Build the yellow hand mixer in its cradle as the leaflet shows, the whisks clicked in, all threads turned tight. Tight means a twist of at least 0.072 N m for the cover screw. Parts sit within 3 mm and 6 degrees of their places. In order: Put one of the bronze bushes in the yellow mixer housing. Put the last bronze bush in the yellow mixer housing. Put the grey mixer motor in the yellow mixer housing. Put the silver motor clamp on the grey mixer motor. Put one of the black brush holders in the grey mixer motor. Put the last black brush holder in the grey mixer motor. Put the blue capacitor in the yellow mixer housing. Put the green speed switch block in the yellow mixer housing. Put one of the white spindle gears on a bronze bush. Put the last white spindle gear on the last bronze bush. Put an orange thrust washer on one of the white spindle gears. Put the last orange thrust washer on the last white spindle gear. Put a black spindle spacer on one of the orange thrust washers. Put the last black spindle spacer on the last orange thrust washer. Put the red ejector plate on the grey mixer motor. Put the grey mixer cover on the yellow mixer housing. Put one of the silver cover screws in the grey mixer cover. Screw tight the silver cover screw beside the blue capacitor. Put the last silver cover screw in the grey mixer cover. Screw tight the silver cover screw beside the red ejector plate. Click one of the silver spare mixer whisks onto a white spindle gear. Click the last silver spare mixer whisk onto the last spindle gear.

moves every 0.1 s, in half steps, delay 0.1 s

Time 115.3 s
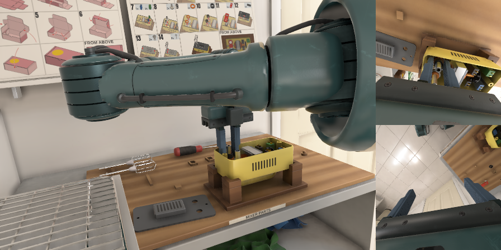C514 R621500406501600500401501517110e679458361 L520561397500600501594500533023e467509343

L509448515
L519450534497500501508
L535468568
L551490598500500500500e546514610
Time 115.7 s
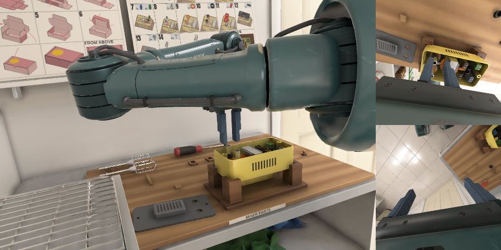C514 R621500406501600500401501517110e679458361 L522551400500600500594500533027e468509349

L560510613e559514610
L562524614e566514603
L560544611
L555556604502498501500
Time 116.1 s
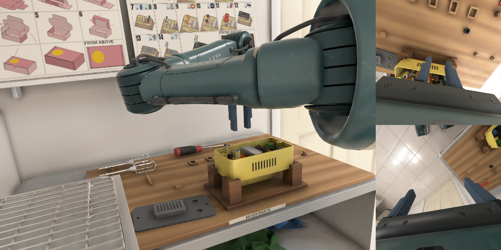C514 R621500406501600500401501517110e679458361 L534552423500600500594500533031e480513373

L544572587
L532580565
L517570537
L506554517
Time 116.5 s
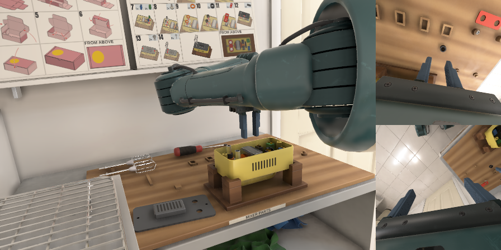C514 R621500406501600500401501517110e679458361 L544566442499600499594501534031e494518386

L500528506
L499510502
hold
hold
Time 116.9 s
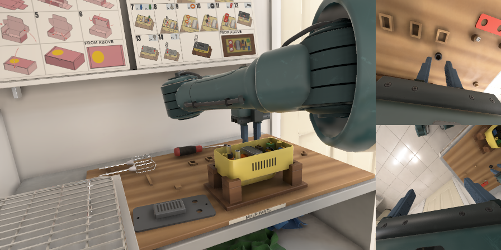C514 R621500406501600500401501517110e679458361 L545573444500600500594500534031e496521387

L500512500
L500522500
L500528500
L500530500
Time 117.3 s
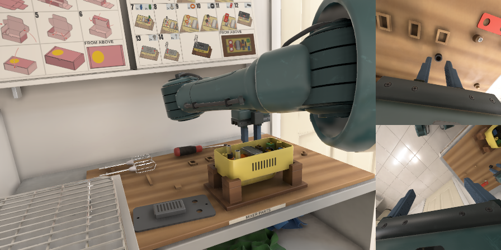C514 R621500406501600500401501517110e679458361 L545575444500600500594500534031e496522387

L500530500
L500524500
hold
L500504500
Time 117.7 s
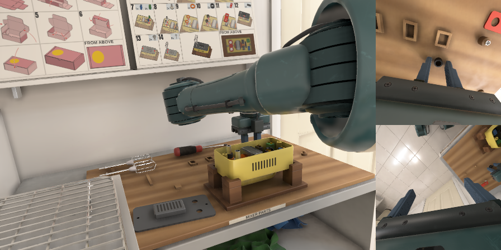C514 R621500406501600500401501517110e679458361 L545581444500600500594500534031e496524387

L500500500
L500500500500500500469
hold
hold
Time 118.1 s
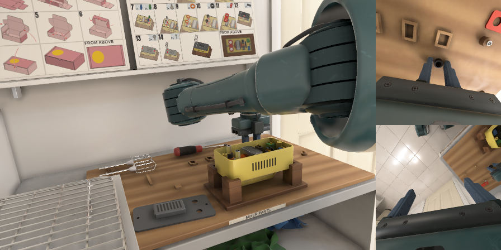C514 R621500406501600500401501517110e679458361 L545582444500600500594500534021e496524387

hold
hold
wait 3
L500486500
L499468497
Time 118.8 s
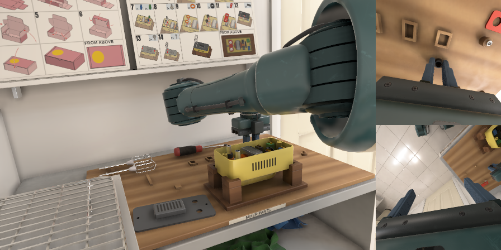C514 R621500406501600500401501517110e679458361 L545581444500600500594500534017e496524387

L497448492
L495432485
L487418464
L479412442
